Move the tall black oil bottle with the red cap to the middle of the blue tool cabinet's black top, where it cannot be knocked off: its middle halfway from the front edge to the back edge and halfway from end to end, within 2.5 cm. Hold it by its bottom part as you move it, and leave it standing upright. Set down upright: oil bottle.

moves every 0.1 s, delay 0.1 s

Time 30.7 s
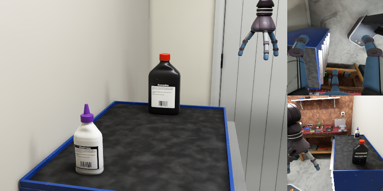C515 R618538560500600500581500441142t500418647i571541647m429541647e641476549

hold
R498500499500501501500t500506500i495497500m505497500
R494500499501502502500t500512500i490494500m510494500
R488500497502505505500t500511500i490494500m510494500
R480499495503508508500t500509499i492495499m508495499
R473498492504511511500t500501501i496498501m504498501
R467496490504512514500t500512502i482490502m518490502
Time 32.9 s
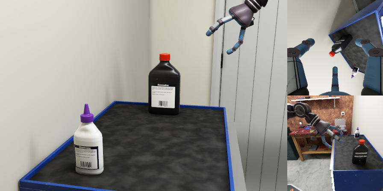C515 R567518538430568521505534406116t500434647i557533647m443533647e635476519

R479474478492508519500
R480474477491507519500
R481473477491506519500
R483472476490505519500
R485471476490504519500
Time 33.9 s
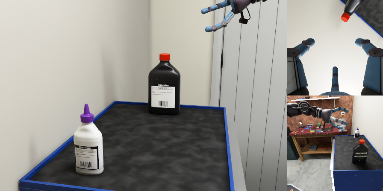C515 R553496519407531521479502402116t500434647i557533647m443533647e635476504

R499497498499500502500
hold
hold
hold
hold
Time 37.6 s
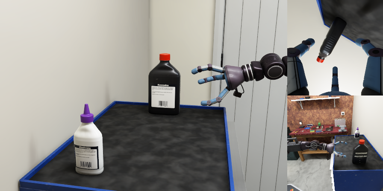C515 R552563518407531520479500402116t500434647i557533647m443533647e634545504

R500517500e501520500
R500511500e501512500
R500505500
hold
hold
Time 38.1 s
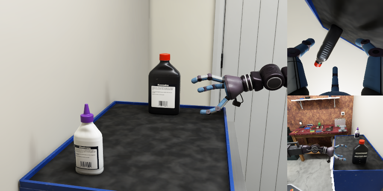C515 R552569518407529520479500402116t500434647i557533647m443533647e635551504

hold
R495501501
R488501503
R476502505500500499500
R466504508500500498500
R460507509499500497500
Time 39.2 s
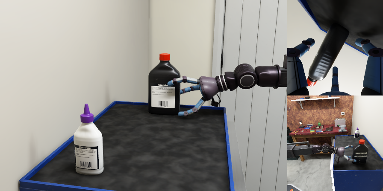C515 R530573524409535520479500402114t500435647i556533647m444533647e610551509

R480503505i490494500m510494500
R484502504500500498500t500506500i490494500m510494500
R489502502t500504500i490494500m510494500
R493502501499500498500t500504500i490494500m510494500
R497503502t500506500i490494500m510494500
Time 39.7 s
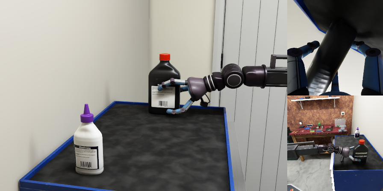C515 R522574525409538520479500402083t500448647i541524647m459524647e602551510

R500503503t500503500i490494500m510494500
R501503503500500499500t500496500i489494500m511494500
R501503503t500503500i497498499m503497499
R501502504500500498500t500513499i492494497m508494497
R501502504t500523496i487490494m513490494
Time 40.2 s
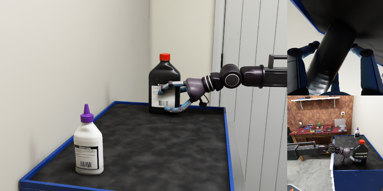C515 R522575526410539519479500402065t500449647i530518647m470518647e602551512

Rt500523496i484487493m517487493
Rt500524495i483484493m517484493
Ri487484494m513483494
Rt500522496i491484495m509483495
Ri493483495m507483495
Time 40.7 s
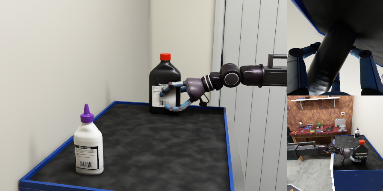C515 R522576527411540519479501402054t500452646i522518644m478518645e602551512

R499500500
R498497501500500502500i494483495m506482495
R496492501500500505500
R494484502501500509500t500523495i495483495m504482495
R494479501502500510500
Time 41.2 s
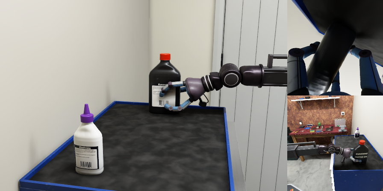C515 R521574527410538520479500402054t500450647i524515645m479517645e602551512

R496481500503500509500i495485496m501482496
R497485500502500506500
Ri495485496m499483497
hold
hold
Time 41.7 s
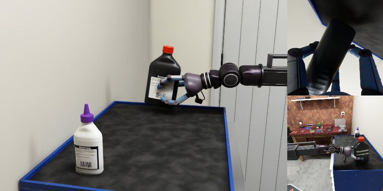C515 R519568528406528520479500402054t500449647i525514645m479516644e602550512

hold
R500498494501499501500
R499498487
R497498474501497501500
R496499462501496501500
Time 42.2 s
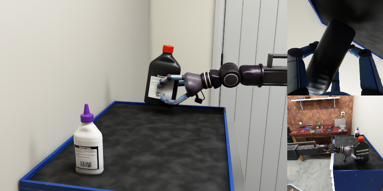C515 R518568525406528519480500402054t500449647i524514645m479515645e601550509

R494499450501494501500
R492499443501493500500
R491499439500492500500
R491499439500492500500
R492499438500492500500
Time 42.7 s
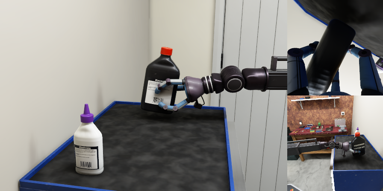C515 R515568501404527510489500401054t500449647i524514645m479515645e599551493

R492499438501492499500
R492501439501493499500
R492503441500493498500
R493509450500494495500
R495514463500495492500
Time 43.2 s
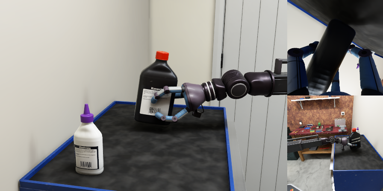C515 R511569474404529499501500400054t500449647i524514645m479515645e595551475

R497515479501497491500m498484497
R500514490501498492500
R501509497501499494500
R501505500
R501502501500500498500
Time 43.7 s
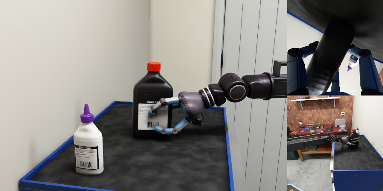C515 R510575466408540496504500400055t500449647i524514645m478515645e591551471

hold
hold
hold
hold
R500499500500500500500
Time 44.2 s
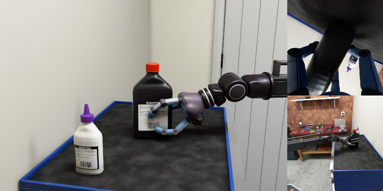C515 R510576466409540496504500400054t500449647i523514645m477515645e591551471

hold
hold
hold
R500500500t500516498i498491498m502495499
R500500501t500503500i500498500m500498500
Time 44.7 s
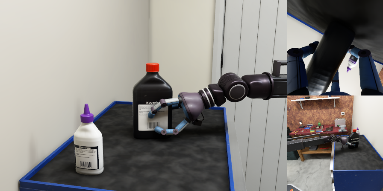C515 R510576466408540496505501400055t500449647i523514645m477515645e591551471

Rt500499500i501500500m499500500
Rt500498500i502500500m498500500
Rt500498500i503500500m497500500
R500498500t500498500i503501500m497500500
R500497500500500501500t500494500i512505501m488505501
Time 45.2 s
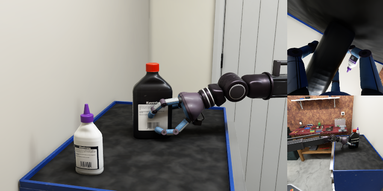C515 R510576466409540496504500400060t500445647i525516645m475517645e591551472

R500496500500500502500t500498500i512505501m487505501
R503496500499500503500t500494500i517509501m482509501
R507495500499500503500t500491500i517509501m483509501
R515494500500500504500t500486500i518510500m483510500
R523492500500500504500t500496500i505503500m496502500
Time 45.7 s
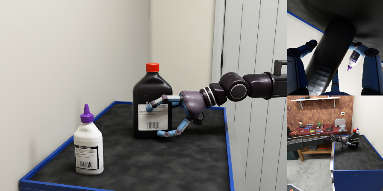C515 R512574466407537496504500400096t500436647i544526647m455526647e594551472

R533490501500500505500t500497500i505503500m496502500
R541489501500500506500t500493500i507504500m494503500
R546489502500500506500t500487500i512507500m488507500
R547490501500500505500t500490501i515508500m485509500
R547491502500500504500t500494500i515509500m484509500
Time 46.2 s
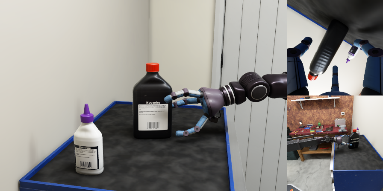C515 R528569467405530496504500400125t500422647i558534647m443533647e614551473

R545492502500500504500t500496499
R537494501500500503500t500498499
R525496500500500502500
R512498500t500501500
hold
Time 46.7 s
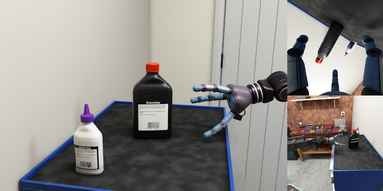C515 R545566467403525496504500400142t500417646i571541647m429541647e629551474

hold
hold
hold
hold
hold
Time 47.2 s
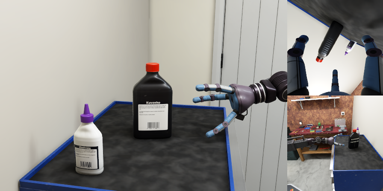C515 R545566467403525496504500400142t500418647i571541647m429541647e629551474

hold
hold
hold
hold
hold
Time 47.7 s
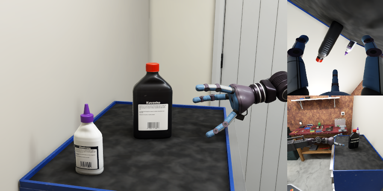C515 R545566467403525496504500400142t500418647i571541647m429541647e629551474

done
